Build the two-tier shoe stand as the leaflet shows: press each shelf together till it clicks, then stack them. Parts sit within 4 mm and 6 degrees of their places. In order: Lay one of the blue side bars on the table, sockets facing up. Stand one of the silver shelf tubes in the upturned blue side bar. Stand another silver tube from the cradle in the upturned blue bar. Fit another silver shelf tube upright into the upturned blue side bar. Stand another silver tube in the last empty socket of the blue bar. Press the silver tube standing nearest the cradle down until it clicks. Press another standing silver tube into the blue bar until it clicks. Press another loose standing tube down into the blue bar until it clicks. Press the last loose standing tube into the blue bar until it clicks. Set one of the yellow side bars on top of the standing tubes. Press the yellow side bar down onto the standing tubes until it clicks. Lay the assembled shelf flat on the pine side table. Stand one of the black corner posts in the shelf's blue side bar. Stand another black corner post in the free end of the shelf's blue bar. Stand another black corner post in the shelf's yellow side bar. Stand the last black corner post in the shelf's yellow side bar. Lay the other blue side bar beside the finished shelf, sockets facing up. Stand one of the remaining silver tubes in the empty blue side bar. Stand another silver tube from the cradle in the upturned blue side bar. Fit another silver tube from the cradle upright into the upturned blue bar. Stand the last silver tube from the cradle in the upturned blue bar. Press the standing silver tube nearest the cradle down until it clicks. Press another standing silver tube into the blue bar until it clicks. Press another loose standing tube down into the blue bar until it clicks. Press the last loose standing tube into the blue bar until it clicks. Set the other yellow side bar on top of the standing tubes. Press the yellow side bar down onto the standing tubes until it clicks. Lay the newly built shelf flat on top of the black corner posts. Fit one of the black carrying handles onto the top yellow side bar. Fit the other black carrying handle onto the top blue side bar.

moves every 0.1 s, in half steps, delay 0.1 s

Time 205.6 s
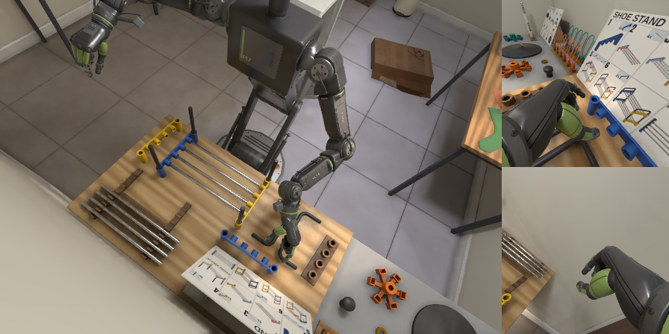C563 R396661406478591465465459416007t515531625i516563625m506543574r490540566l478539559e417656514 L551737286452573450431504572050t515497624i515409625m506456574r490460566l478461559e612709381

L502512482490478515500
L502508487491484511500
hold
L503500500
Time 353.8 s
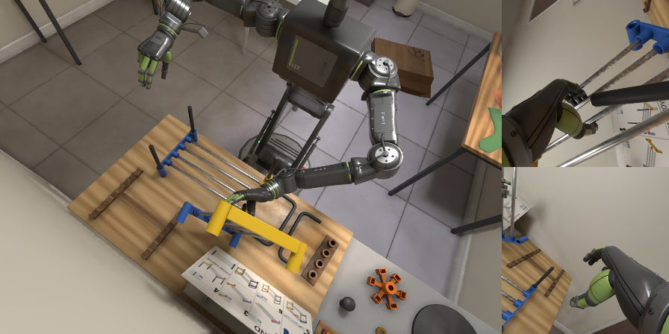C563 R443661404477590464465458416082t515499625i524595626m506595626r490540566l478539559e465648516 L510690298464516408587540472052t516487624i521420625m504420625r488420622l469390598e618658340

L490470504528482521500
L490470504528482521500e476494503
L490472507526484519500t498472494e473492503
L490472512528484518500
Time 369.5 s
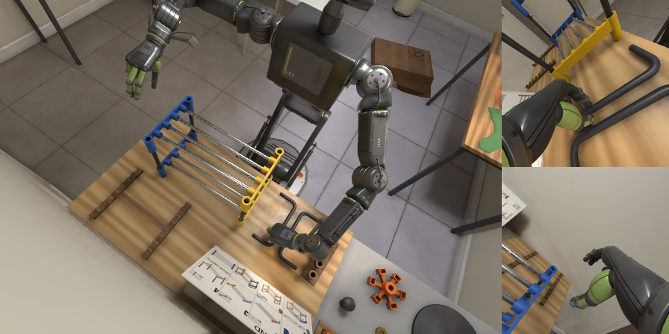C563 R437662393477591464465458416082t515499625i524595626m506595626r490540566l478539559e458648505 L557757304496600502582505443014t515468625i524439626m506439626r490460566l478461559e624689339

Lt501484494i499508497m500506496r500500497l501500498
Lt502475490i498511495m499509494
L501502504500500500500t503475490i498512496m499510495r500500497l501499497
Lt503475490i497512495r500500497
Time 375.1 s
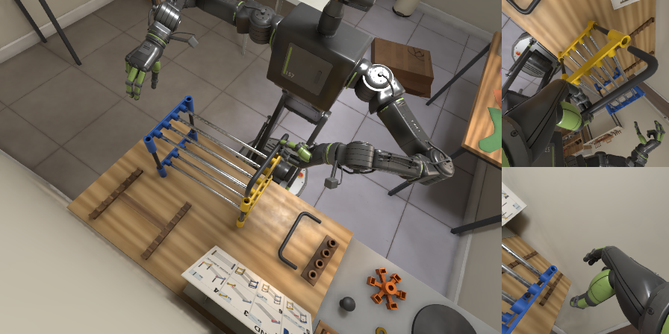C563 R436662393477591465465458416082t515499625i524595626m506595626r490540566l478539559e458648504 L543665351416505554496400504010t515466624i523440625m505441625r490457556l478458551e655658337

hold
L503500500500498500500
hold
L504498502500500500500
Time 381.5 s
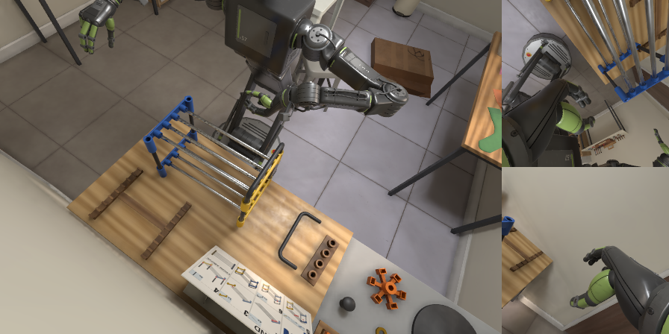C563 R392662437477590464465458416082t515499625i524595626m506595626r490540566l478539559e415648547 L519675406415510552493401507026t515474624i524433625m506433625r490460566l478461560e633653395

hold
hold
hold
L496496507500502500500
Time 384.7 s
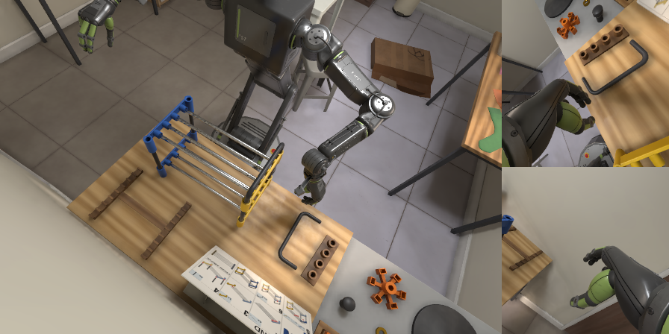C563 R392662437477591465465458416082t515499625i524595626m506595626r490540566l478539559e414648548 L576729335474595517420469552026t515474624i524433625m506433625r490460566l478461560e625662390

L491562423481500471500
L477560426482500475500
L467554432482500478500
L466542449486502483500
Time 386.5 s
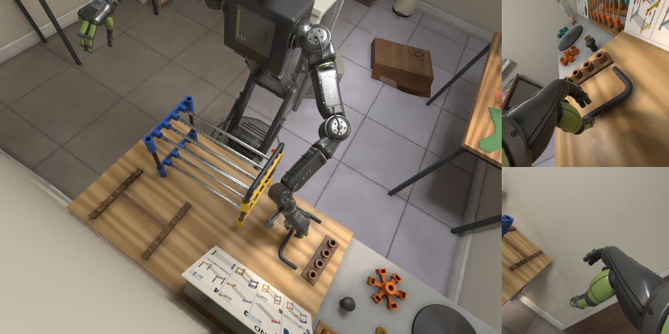C563 R392662437477591465465458416082t515499625i524595626m506595626r490540566l478539559e414648549 L572750309505600498416505555026t515474624i524433625m506433625r490460566l479461560e595678380

L504520504
L504530504
L504530502
L503522500
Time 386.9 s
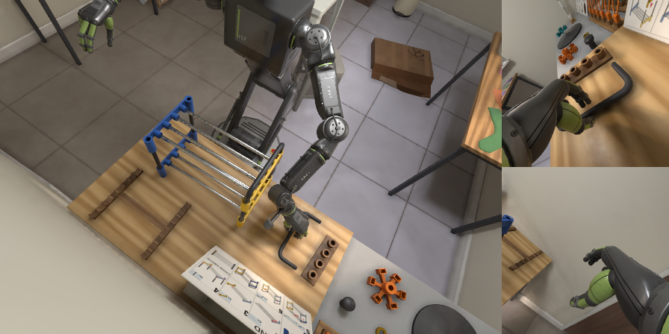C563 R392662437477591465465458416082t515499625i524595626m506595626r490540566l478539559e414648549 L572755309505600498416505555026t515474624i524433625m506433625r490460566l479461560e594680380

L501510501
hold
hold
hold
Lt500490500i500510500m500510500
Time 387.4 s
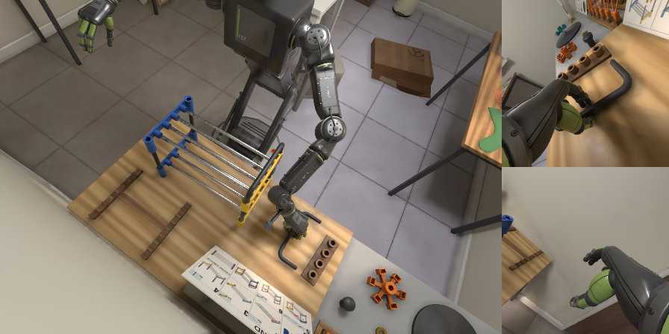C563 R392662437477591464465458416082t515499625i524595626m506595626r490540566l478539559e414648549 L572757309504600498416505555025t515473624i524433625m506433625r490460566l479461560e592682380

L501502501500500500500t501494499i500503499m500503499r500500499l500500499
L503504500t502484496i499508498m499508497r500500497l501500498
Lt503476491i498511496m499511495l501500497
Lt502476491i498513496m499512495r500500497
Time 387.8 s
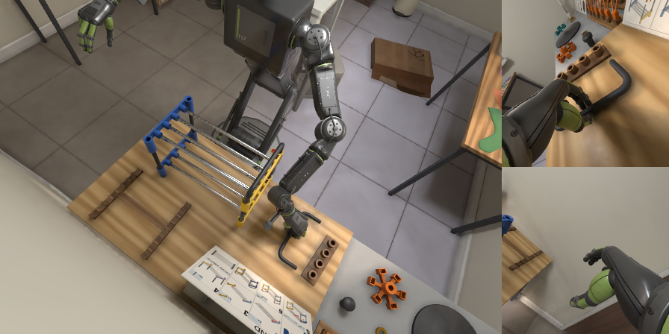C563 R392662437477591465465458416082t515499625i524595626m506595626r490540566l478539559e414648548 L572757309504600498416504555012t515466623i523439625m506439624r490460564l479461558e592682380

Lr500500497l501500497
Lr500500497
Lr500500497l500500498
Lr500500497l500500498
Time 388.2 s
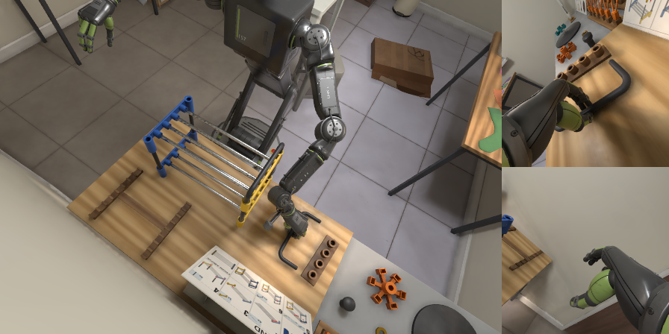C563 R392662437477591465465458416082t515499625i524595626m506595626r490540566l478539559e414648548 L572757309504600498416505555010t515465623i523440625m506440624r490460561l479461555e592682380

hold
Lr500499498l500499498
L501492501
L501474501
L503448500r499499499l500499499e521472494
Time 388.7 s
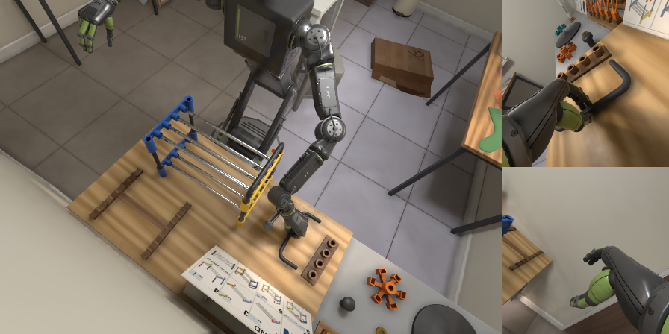C563 R392662437477591465465458416082t515499625i524595626m506595626r490540566l478539559e414648549 L572757309504600498416505555010t515465623i523440625m506440624r490459558l479460552e592681380

L503426503e527462491
L503410503
L501398501r500498499l500499499
L501394501
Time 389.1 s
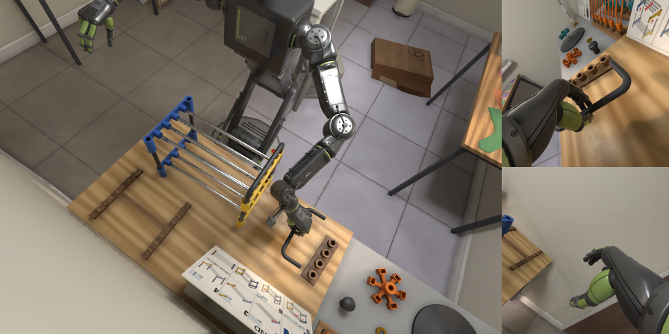C563 R392661437477591465465458416082t515499625i524595626m506595626r490540566l478539559e414648549 L572742309505600498416505555010t515465623i523440625m506440624r490459557l478459551e598674379

L501394501
L501392501
L501392501e507460493
L501394501e504456493
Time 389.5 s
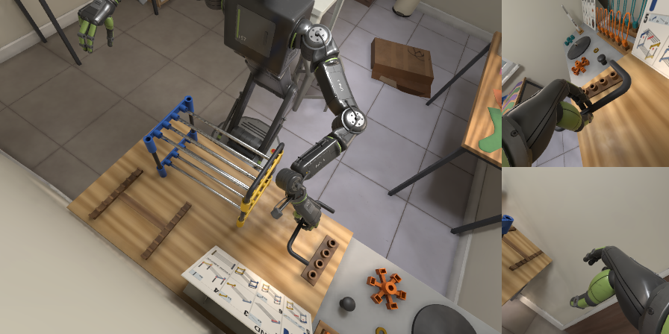C563 R392662437477591465465458416082t515499625i524595626m506595626r490540566l478539559e414648549 L572720309504600498416505555010t515465623i523440625m506440624r490457556l478458551e603666378

L501394501
L501394501
L501394501
L501392501
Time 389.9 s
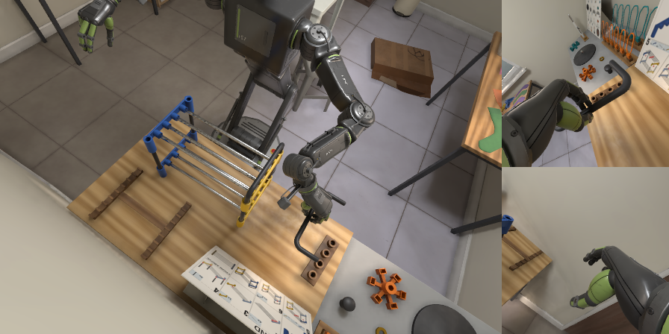C563 R392662437477591465465458416082t515499625i524595626m506595626r490540566l478539559e414648549 L572697309504600498416505555010t515465623i523440625m506440624r490457556l478458551e604658377

L501392501
Re499502499 L500394503e486440494
L498394504e487418498
L488396511503500506500e489408505
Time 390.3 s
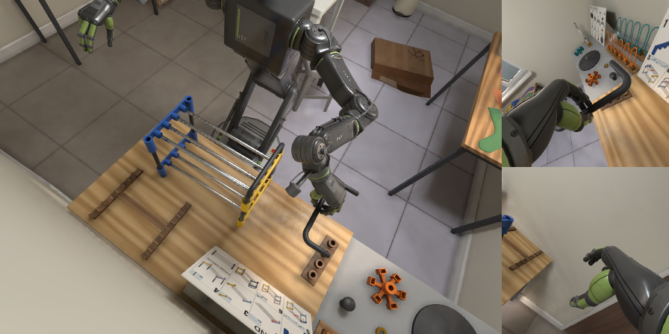C563 R392662437477591465465458416082t515499625i524595626m506595626r490540566l478539559e414648549 L572674309504600498416505555010t515465623i523440625m506440624r490457556l478458551e601648376

L474404522505498511500e481404509
L455422534511498517500e477410513
L436450546515500525500e477436511
L423472553518500527500e478456509
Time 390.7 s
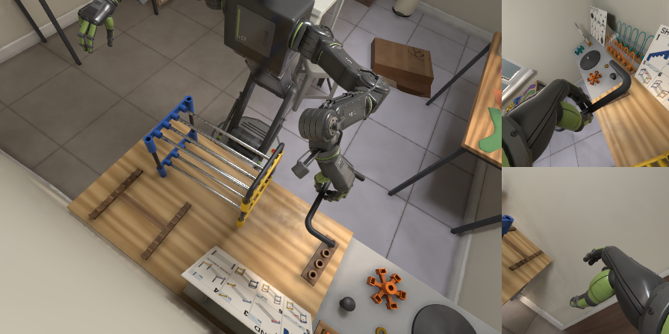C563 R392662437477591465465458416082t515499625i524595626m506595626r490540566l478539559e414648549 L566655313497600503416495554010t515465623i523440625m506440624r490457556l478458551e598628378

L419490557519500529500t501478492i498512496m500510496e480472505
L419498557517500530500e486484502
L419500557519500532500e487480504
L420500558520500530500e488474508
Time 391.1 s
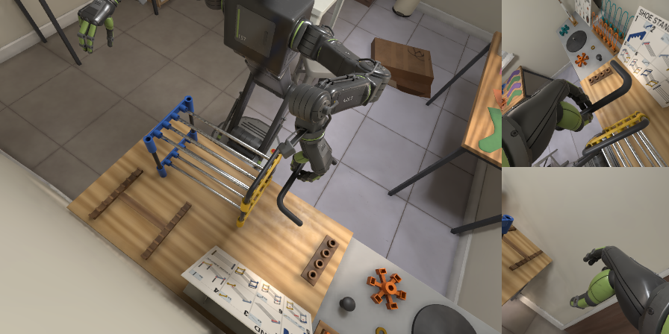C563 R392662437477591465465458416082t515499625i524595626m506595626r490540566l478539559e414648549 L548651326476596516419471552010t514465624i523440625m506439625r490457556l478458551e594621379

L419500560520500530500e487480507
L418500558519500532500e487496498
L416500557519500532500e486506494
L416502557519500532500
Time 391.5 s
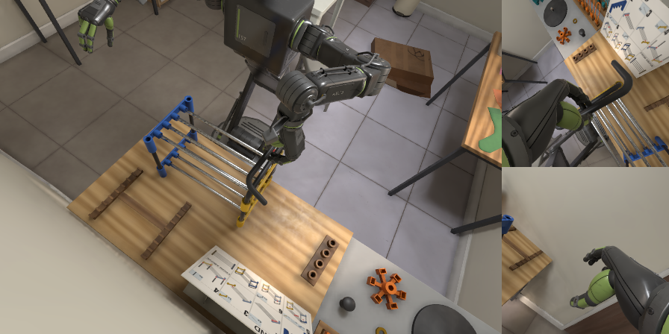C563 R392662437477591465465458416082t515499625i524595626m506595626r490540566l478539559e414648549 L529651338455585529429447545010t514465624i523440625m506439625r490457556l478458551e592617380

L419504557519500532500
L418504558519500532500
L418504558519500532500
L418504558520500530500
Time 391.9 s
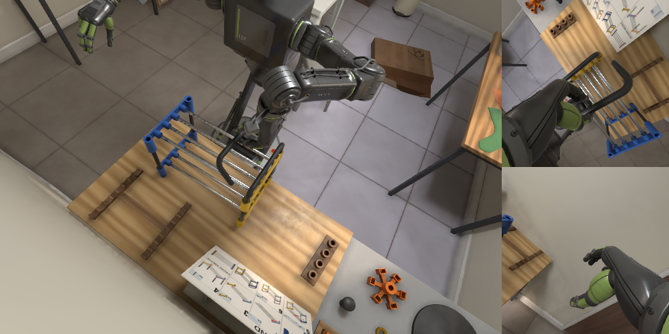C563 R392662437477591465465458416082t515499625i524595626m506595626r490540566l478539559e414648549 L510651351438568539443426536010t514465624i523440625m506439625r490457556l478458551e589620378

L418504558520500530500
L418506558517500530500
L418510558517500530500
L418516558516500529500
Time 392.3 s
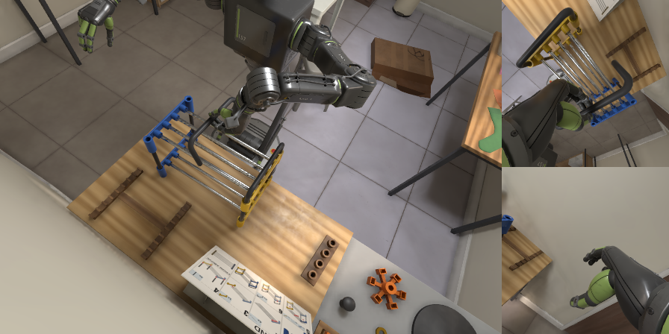C563 R392662437477591465465458416082t515499625i524595626m506595626r490540566l478539559e414648549 L491652364425547547460412524010t514465624i523440625m506439625r490457556l478458551e585625376

L419522557515500527500e471532489
L420528558516500526500e466530490
L420532558515500525500e462534492
L420532556513500523500t503479491m500511495e458538493
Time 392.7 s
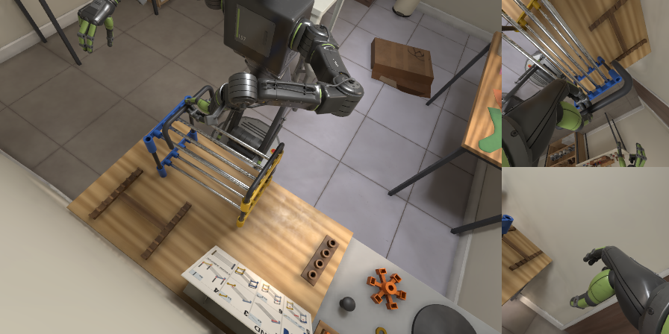C563 R392662437477591465465458416082t515499625i524595626m506595626r490540566l478539559e414648549 L472656377418525551479403513010t514465624i523440625m506439625r490457556l478458551e579632373

L425532554513500523500e456540494
L439532543509498519500
L465534527505498511500
L487526512503500506500
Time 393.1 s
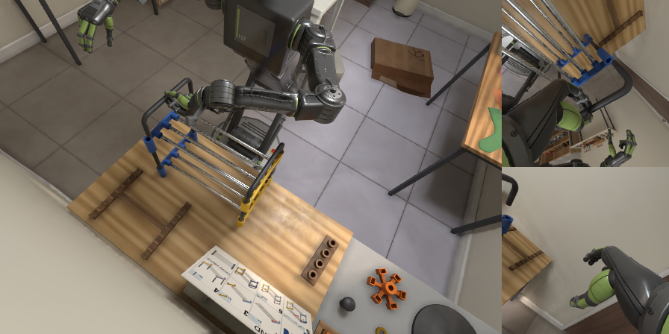C563 R392662437477591464465458416082t515499625i524595626m506595626r490540566l478539559e414648549 L455662388415508552493400503010t514465623i523440625m507439625r490457556l478458551e570639372

hold
L503500500
L503498500499500501500
hold
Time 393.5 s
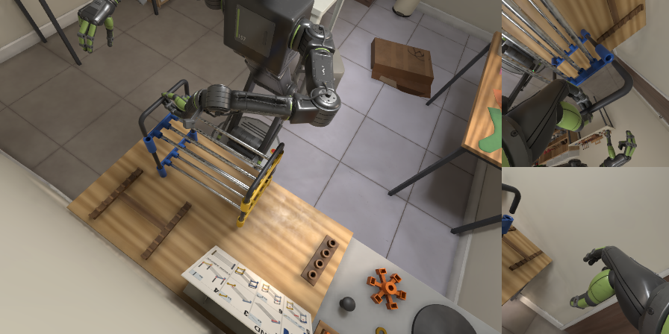C563 R392662437477591465465458416082t515499625i524595626m506595626r490540566l478539559e414648549 L453666389415505552496400502010t514465623i523440625m507439625r490457556l478458551e569642372

hold
hold
hold
L507496502
hold
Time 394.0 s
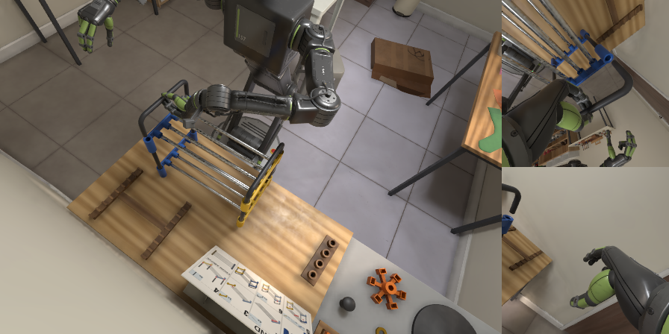C563 R392662437477591465465458416082t515499625i524595626m506595626r490540566l478539559e414648549 L453666389415505552496400503010t514465623i523440625m507439625r490457556l478458551e569642372

L506496500
hold
hold
L500508500504500496500
L499516501509500495500t504479492m499512495
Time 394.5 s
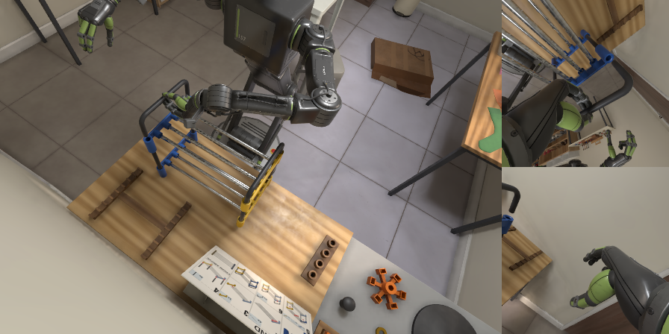C563 R392662437477591465465458416082t515499625i524595626m506595626r490540566l478539559e414648549 L454666389415505552496400503010t514465623i523440625m507439625r490457556l478458551e569642372

L500512503
L503502500501500499500
L503506500
L503514500
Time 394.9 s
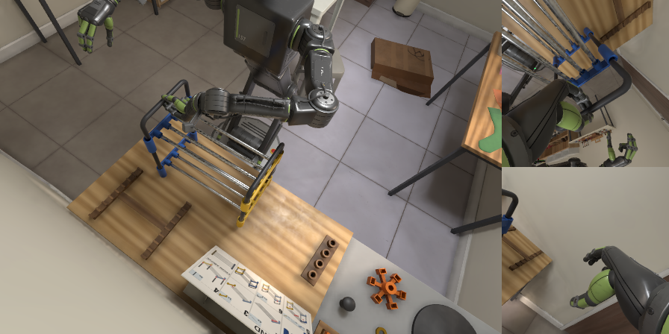C563 R392662437477591465465458416082t515499625i524595626m506595626r490540566l478539559e414648549 L453668389415505552493400499010t515465624i523440625m507440625r490457556l478458551e568643372

L503520500
L504518502
L504508502
hold
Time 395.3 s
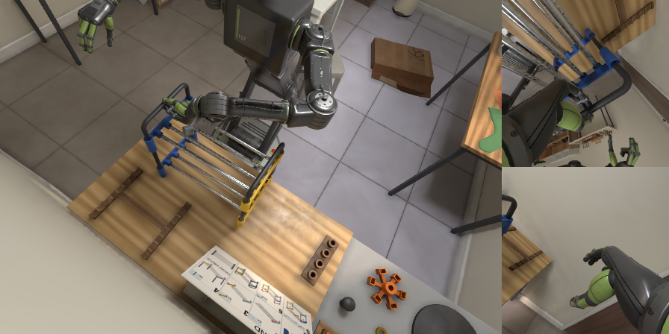C563 R392662437477591465465458416082t515499625i524595626m506595626r490540566l478539559e414648549 L453672389415505552493400499010t515465624i523440625m507440625r490457556l478458551e568645372

L503498500
hold
L504500502
L504506502499500501500
L504512502497500503500
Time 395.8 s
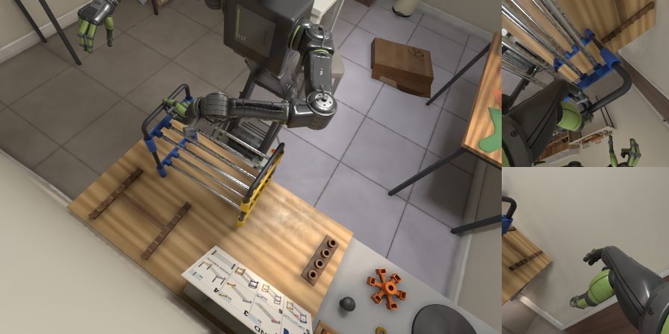C563 R392662437477591465465458416082t515499625i524595626m506595626r490540566l478539559e414648549 L453673389415505552493400499010t515465624i523440625m507440625r490457556l478458551e568646372

L506516503497500503500
L506514503497500503500
hold
L503500500
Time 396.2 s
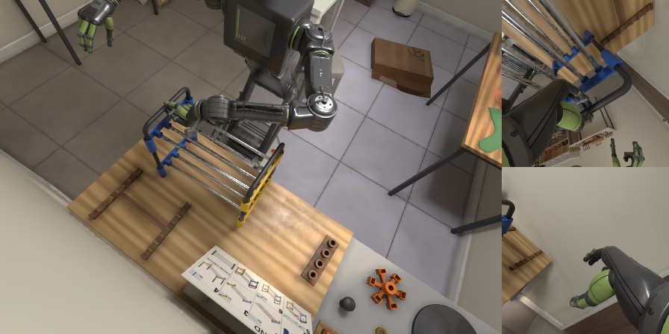C563 R392662437477591465465458416082t515499625i524595626m506595626r490540566l478539559e414648549 L454676390415505552495400501010t515465624i523440625m507440625r490457556l478458551e569648372

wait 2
Lt501484494i499509497m499508496
Lt500494499i500503499m499503499
Lt500501500i500499500m500499500
Lt500503500i500497500m501497500
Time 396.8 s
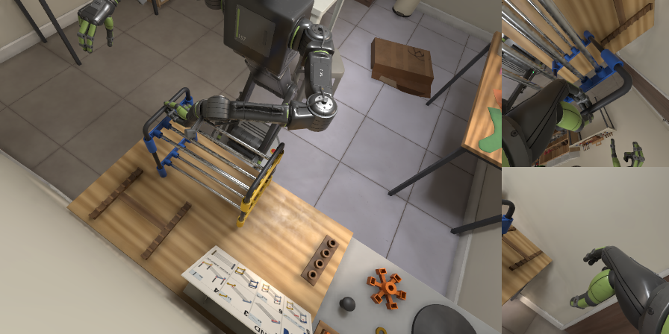C563 R392662437477591465465458416082t515499625i524595626m506595626r490540566l478539559e414648549 L453676389415505552495400501011t515466624i523440625m507440625r490457556l478458551e569648372

L503498503t500504500i499495500m501495500
Lt500514500i500486500m500487500r500502504l500502504
Lt500512500i500489500r500501503l500501503
Lt500508500m499493500r500502506l501502506
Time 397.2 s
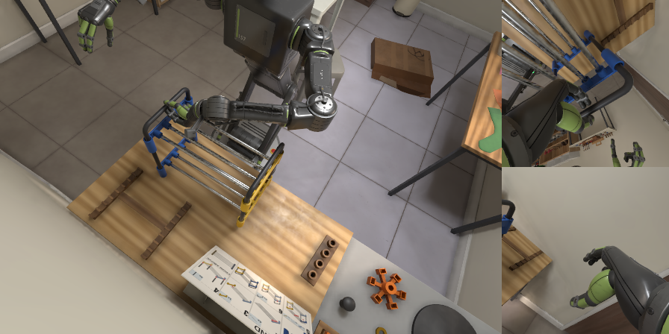C563 R392662437477591465465458416082t515499625i524595626m506595626r490540566l478539559e414648549 L453676390415505552495400501025t515473624i523433625m507433625r490458557l478459552e569648372

Lr500500504l501500503
Lr500500504l500500503
L506498497r500500502l500500502
L520498489r500500502
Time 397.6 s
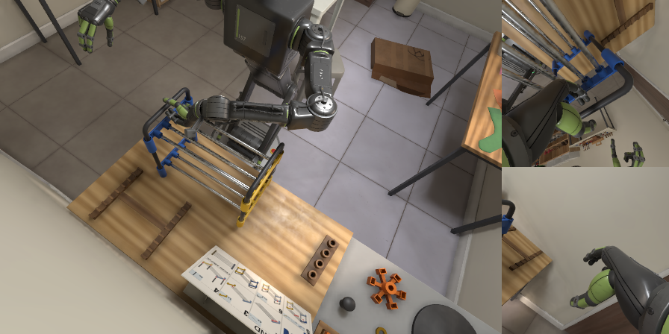C563 R392662437477591465465458416082t515499625i524595626m506595626r490540566l478539559e414648549 L453676390415505552495400501040t515481624i523426625m507426625r490459563l478460557e569648372

L536496480r500500502
L550494478l501500501
L562494478r500501501e554498502
L580494483e571498502
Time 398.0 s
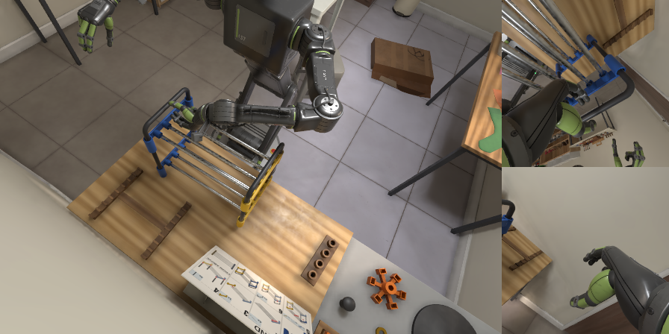C563 R392662437477591465465458416082t515499625i524595626m506595626r490540566l478539559e414648549 L460676386415505552495400501040t515481624i523426625m507426625r490459565l478460559e575648372

L597494489l500501501e586500510
L604492491
L605494492
L604492491
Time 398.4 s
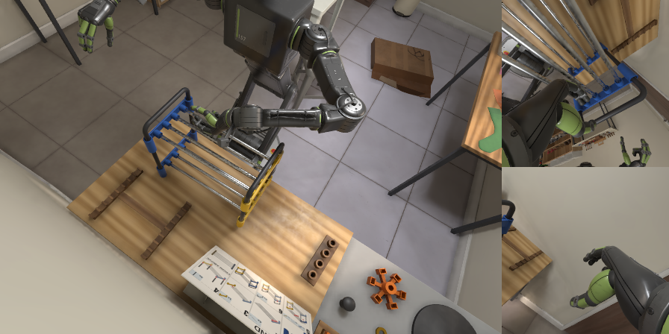C563 R392662437477591465465458416082t515499625i524595626m506595626r490540566l478539559e414648549 L479675383415505552495400501040t515481624i523426625m507426625r490460566l479461560e593648373

L602494492
L599494492
L594494492
L574494494
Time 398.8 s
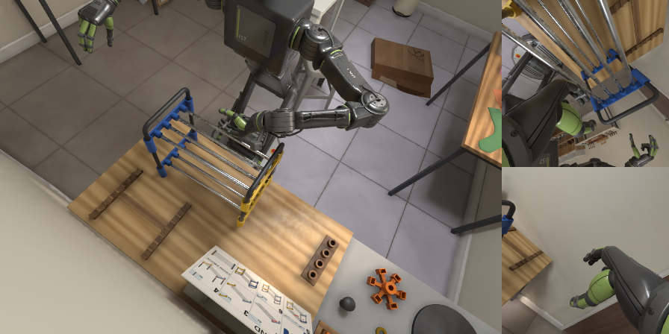C563 R392662437477591464465458416082t515499625i524595626m506595626r490540566l478539559e414648549 L501674381415505552495400501040t515481624i523426625m507426625r490460566l479461560e613649381

L552496497
L527498499
hold
hold
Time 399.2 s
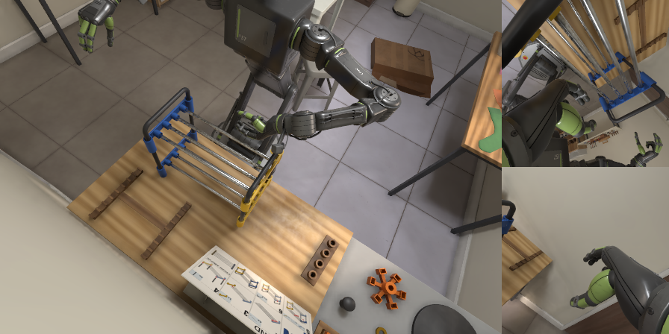C563 R392661437477591464465458416082t515499625i524595626m506595626r490540566l478539559e414648548 L513673380415505552495400501040t515481624i523426625m507426625r490460566l479461560e622649386

hold
hold
hold
L500498503
L500498503
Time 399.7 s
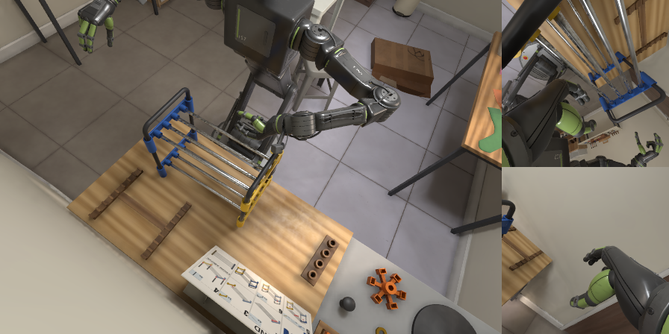C563 R392662437477591465465458416082t515499625i524595626m506595626r490540566l478539559e414648548 L513673380415505553495400501040t515481624i523426625m507426625r490460566l479461560e622649386

hold
hold
L504474504t500512500i501487500m500488500
L508450506t500515500i501485500m500485500
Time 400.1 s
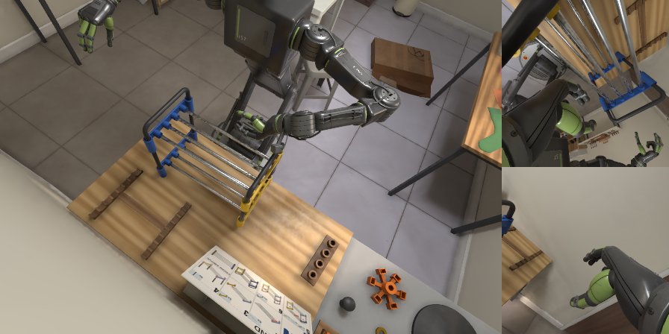C563 R392662437477591465465458416082t515499625i524595626m506595626r490540566l478539559e414648548 L513673380415505553495400501041t515481624i523425625m507425625r490460566l479461560e622649386

L511428509i500488500e503478503
L511418512e503476503
L511412512e497474500
L512416510
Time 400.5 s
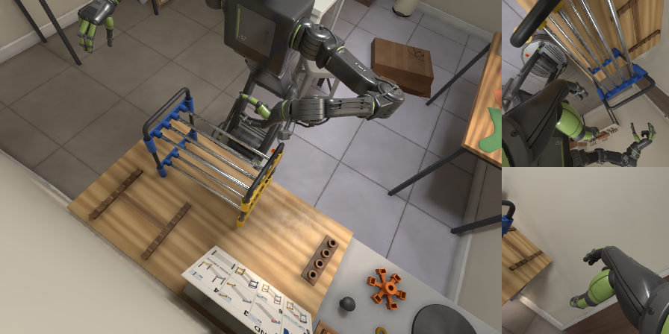C563 R392662437477591465465458416082t515499625i524595626m506595626r490540566l478539559e414648549 L515658382415505552495400501070t515496624i524411625m507411625r490460566l479461560e623645387

L511428509
L507448507
L504470504
hold
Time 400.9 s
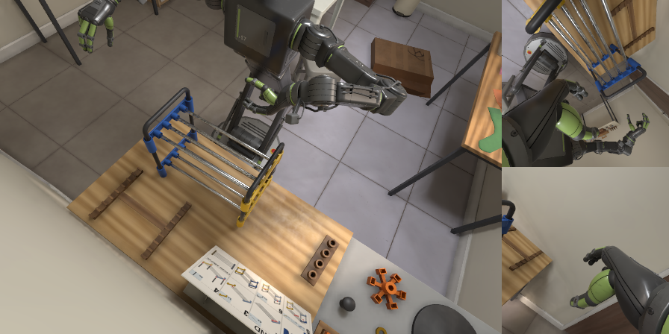C563 R392662437477591465465458416082t515499625i524595626m506595626r490540566l478539559e414648548 L516644383415505552495400501070t515496624i524411625m507411625r490460566l479461560e622642387

hold
hold
hold
hold
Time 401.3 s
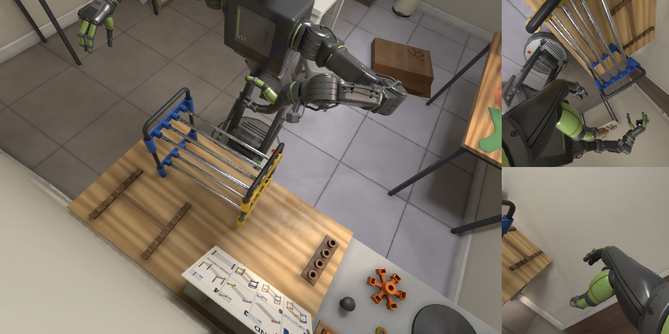C563 R392662437477591465465458416082t515499625i524595626m506595626r490540566l478539559e414648548 L516644383415505552495400501070t515496624i524411625m507411625r490460566l479461560e622641386

hold
L501498501
hold
hold
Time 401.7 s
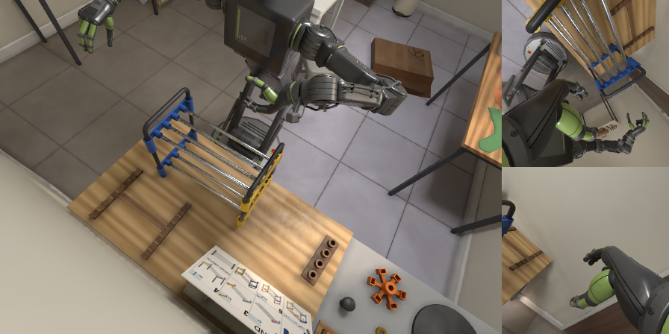C563 R392662437477591465465458416082t515499625i524595626m506595626r490540566l478539559e414648548 L516644383415505553495400501070t515496624i524411625m507411625r490460566l479461560e622641386

done
